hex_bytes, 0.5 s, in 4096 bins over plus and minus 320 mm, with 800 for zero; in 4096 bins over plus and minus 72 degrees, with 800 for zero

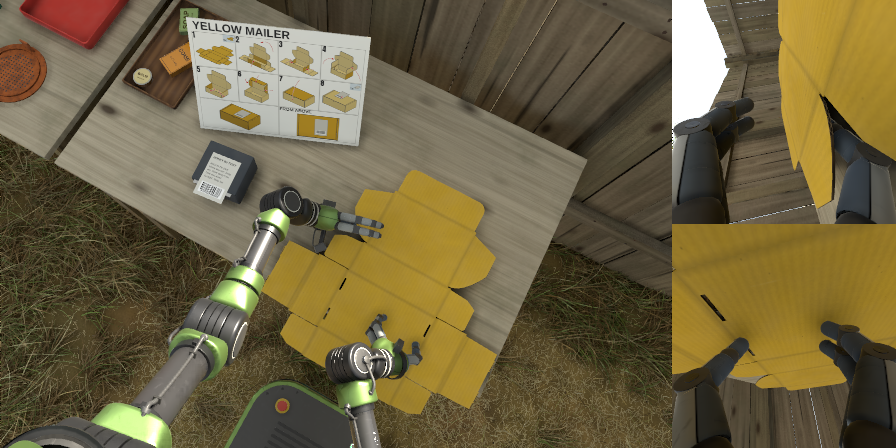R 149 1292 89, 26 83 49, -82 -7 56, 79, tips 0 -49 146, 12 48 147, -12 47 147. L 93 1260 332, 97 13 -21, -8 97 25, 66, tips 0 43 145, 12 -41 147, -12 -41 147. Base. Camera 2179, 0 96 27, 100 0 0

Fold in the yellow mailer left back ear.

8357F78648008008005ED8008008008008008008008008008027FE7FE8008008007BD8007F5803800800800800800800800800800
